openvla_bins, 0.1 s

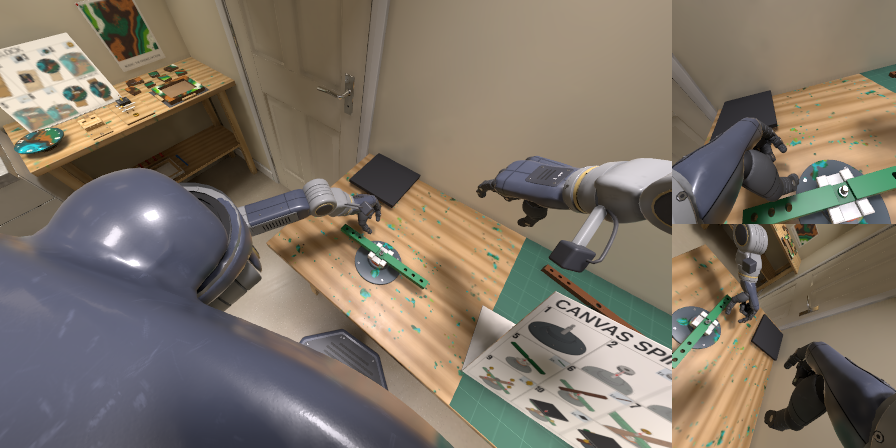R 317 -33 427, 32 28 90, -61 -67 43, 47, tips 15 5 124, 14 89 125, 6 43 74, -10 40 66, -21 39 59. L 114 0 685, 38 67 64, -56 72 -41, 22, tips 15 -21 124, 15 -72 125, 7 -43 74, -10 -40 66, -21 -39 60. Base. Head 34 57. Camera 676, 0 -54 -84

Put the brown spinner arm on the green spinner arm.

128 128 128 128 128 128 124 128 128 128 128 128 128 128 128 128 128 128 128 128 128 128 131 113 139 128 123 122 58 128 128 128 128 128 128 128 128 128 128 128 128 128 128 128 128 128 128 128 128
